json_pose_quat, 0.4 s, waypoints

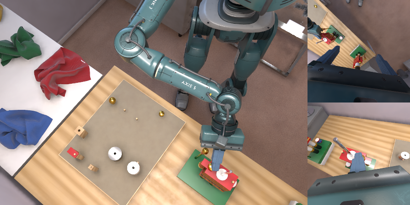R 598 -96 1025, 73 1 -69, 0 -100 -1, 0. L 511 206 1316, 0 0 -100, 0 100 0, 110. Base. Camera 685 -266 1767, -34 -4 -94, -10 99 0
{"right": {"position": [0.598, -0.096, 1.025], "rotation": [0.004, -0.919, 0.001, -0.395], "gripper": 0.000}, "left": {"position": [0.511, 0.206, 1.316], "rotation": [0.002, 0.000, 1.000, 0.000], "gripper": 0.110}, "base": [0.000, 0.000, 0.000]}

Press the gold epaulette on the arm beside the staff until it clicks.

{"right": {"position": [0.591, -0.099, 1.035], "rotation": [-0.003, -0.922, 0.015, -0.387]}, "left": {"position": [0.513, 0.205, 1.315], "rotation": [0.001, 0.000, 1.000, 0.000]}}
